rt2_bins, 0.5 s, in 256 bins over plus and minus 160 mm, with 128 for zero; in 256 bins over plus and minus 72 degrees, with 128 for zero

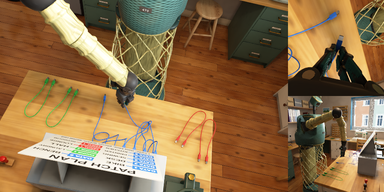R 535 -16 84, -7 -8 -99, -78 62 0, 13. Base. Camera 1090 76 1146, -50 1 -86, -19 98 12

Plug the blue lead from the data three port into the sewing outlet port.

0 163 130 163 128 128 188 254 128 128 128
